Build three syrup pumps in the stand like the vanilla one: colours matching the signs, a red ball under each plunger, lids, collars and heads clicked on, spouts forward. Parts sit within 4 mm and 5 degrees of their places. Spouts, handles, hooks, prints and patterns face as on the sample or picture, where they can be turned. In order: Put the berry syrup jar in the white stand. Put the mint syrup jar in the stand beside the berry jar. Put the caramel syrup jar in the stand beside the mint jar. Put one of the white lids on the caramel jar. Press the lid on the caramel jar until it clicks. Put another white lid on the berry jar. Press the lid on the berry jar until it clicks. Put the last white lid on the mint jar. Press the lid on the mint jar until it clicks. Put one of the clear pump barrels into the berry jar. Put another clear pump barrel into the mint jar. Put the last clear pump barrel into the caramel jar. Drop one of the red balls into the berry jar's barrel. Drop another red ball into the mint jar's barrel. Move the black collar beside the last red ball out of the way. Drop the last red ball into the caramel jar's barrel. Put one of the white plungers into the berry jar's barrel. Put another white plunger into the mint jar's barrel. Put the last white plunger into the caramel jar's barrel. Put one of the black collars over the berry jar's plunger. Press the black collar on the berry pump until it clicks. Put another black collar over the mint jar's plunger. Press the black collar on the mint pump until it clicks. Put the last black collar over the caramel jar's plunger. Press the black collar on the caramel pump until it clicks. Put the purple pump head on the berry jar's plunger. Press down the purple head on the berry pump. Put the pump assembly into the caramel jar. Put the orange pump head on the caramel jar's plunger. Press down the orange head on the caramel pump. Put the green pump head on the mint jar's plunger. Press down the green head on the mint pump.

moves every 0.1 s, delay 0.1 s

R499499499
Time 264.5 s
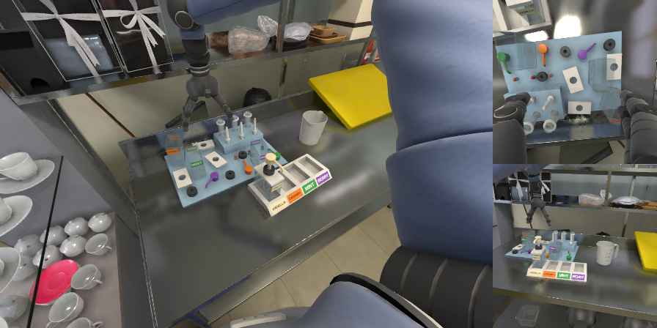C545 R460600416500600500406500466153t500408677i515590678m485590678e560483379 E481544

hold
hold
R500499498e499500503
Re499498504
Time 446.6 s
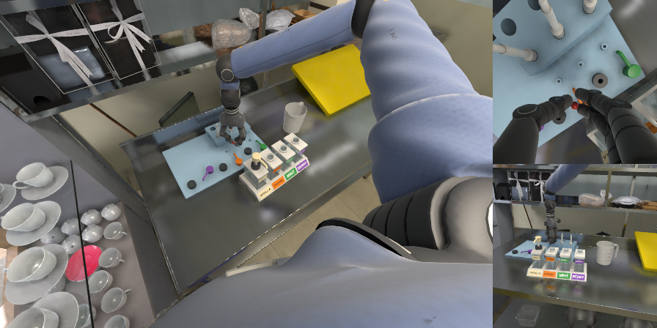C554 R484669415499600501599501485005t500485677i515509677m485515678e579537399 E476553

R534474476499519499500m500495498e538492488
R533473476499519499500t500503499i500499500e540490486
R533475475499520500500
R534474475499520500500
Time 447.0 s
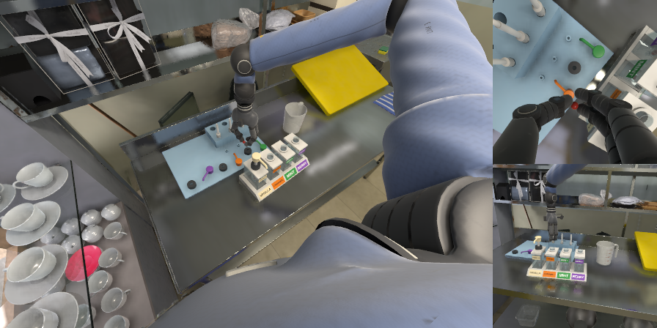C554 R498658406499600501591501459004t500485677i515509677m485514678e595531394 E476553

R534473475499519499500m500495498
R534475475499519499500
R534477475499519499500e540494479
R534481475499518499500e537495479
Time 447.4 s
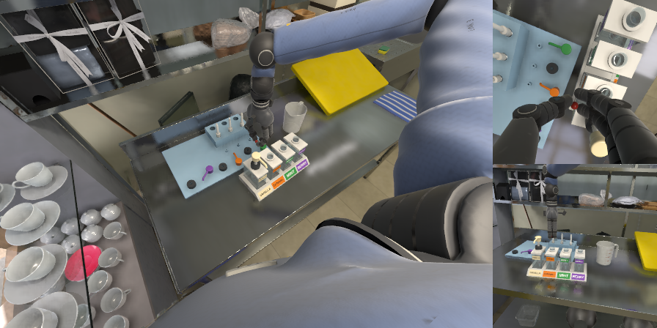C554 R512647397499600501576501435004t500485677i515508677m485514678e612529387 E476553

R530489478499514499500e531495481
R524498482499510500500e524493483
R515509489e513498490
R508516494500502499500t500502499i500501500
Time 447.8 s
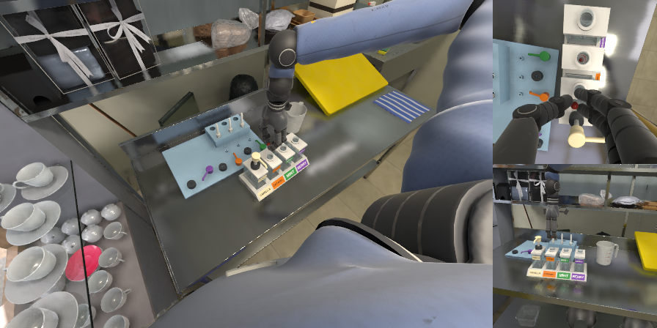C554 R524645389499600501563501422004t500485677i515508677m485514678e625526379 E476553

R502517497
R500512498
R500505498500500500500
R500501498
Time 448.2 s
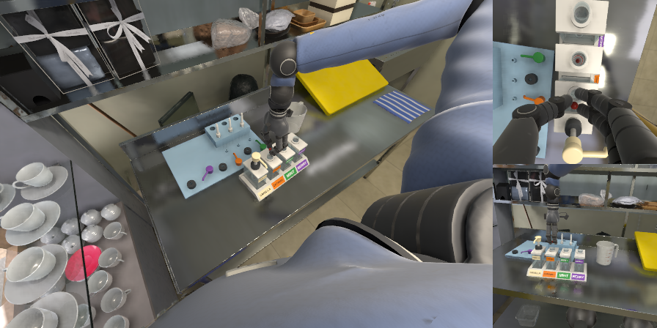C554 R525651388500600500563500422005t500484677i515509677m485514678e626528379 E476553

hold
hold
hold
hold
hold
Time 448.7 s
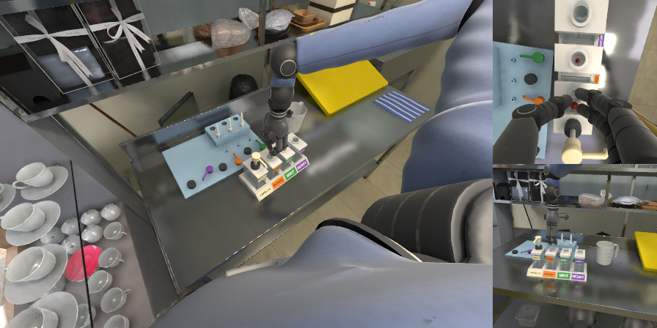C554 R525652388500600500562500422005t500484677i515509677m485514678e626528379 E476553

hold
R500502498
R500505498
R500509497
R500510498
